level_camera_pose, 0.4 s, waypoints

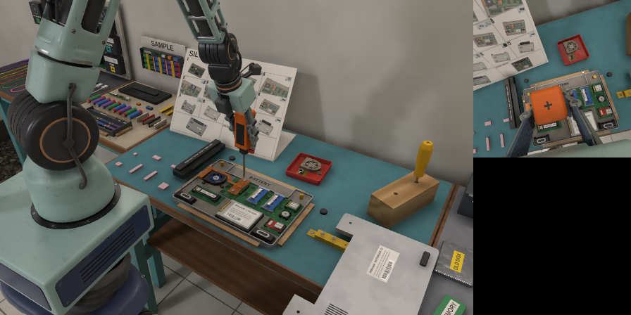R 14 529 886, 21 93 29, 81 0 -58, 41. Base. Camera 709, -1 56 83, 100 2 0
R504632472521593529581500442041 B500500500

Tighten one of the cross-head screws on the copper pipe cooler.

R503636471522593529581499442032
